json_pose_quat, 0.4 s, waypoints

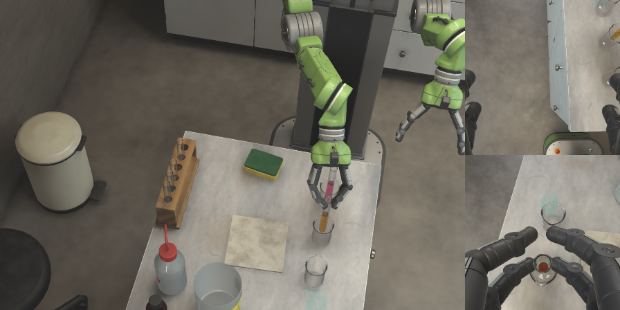R 730 32 196, 64 13 -75, 20 -98 0, 7, tips 18 -12 147, 18 12 147, -18 15 148, -18 -15 148. L 550 245 266, 52 -3 -85, -5 -100 0, 126, tips 18 74 147, 18 -74 147, -18 -74 147, -18 74 147. Camera 1717 15 1673, -58 -13 -80, -22 98 0
{"right": {"position": [0.730, 0.032, 0.196], "rotation": [0.035, -0.932, -0.096, -0.348], "gripper": 0.007, "thumb": [0.018, -0.012, 0.147], "index": [0.018, 0.012, 0.147], "middle": [-0.018, 0.015, 0.148], "ring": [-0.018, -0.015, 0.148]}, "left": {"position": [0.550, 0.245, 0.266], "rotation": [0.008, 0.962, -0.022, 0.271], "gripper": 0.126, "thumb": [0.018, 0.074, 0.147], "index": [0.018, -0.074, 0.147], "middle": [-0.018, -0.074, 0.147], "ring": [-0.018, 0.074, 0.147]}}

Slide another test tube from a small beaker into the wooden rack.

{"right": {"position": [0.732, 0.022, 0.296], "rotation": [0.033, -0.932, -0.092, -0.348], "gripper": 0.008, "thumb": [0.018, -0.013, 0.147], "index": [0.018, 0.011, 0.147], "middle": [-0.018, 0.004, 0.144], "ring": [-0.018, -0.004, 0.144]}}
